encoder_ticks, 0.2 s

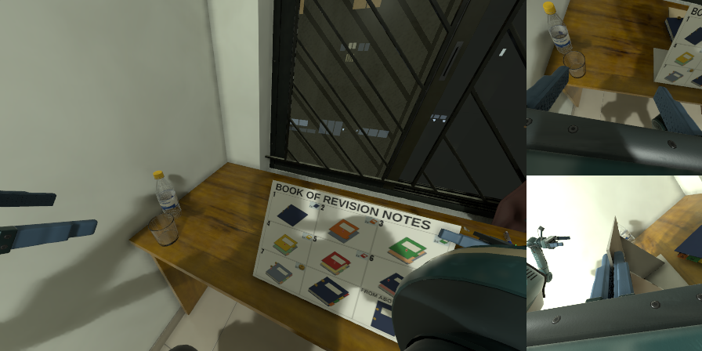R joints -32 22 78 100 137 -100 141, 191 -486 995, 75 65 8, 60 -62 -50, 3. L joints 51 60 -17 135 -92 81 13, 404 176 1112, 54 -56 -63, -75 -67 -5, 110. Torso joints 358. Base. Camera 113 -32 1305, 77 -32 -55, -38 -93 0
1687,2299,2931,3183,3606,911,3650,3,2634,2734,1855,3581,998,2970,2198,110,358,0,0,2048

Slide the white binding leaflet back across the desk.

1688,2299,2931,3179,3609,909,3650,0,2637,2732,1853,3583,997,2972,2202,110,358,-16,-15,2048
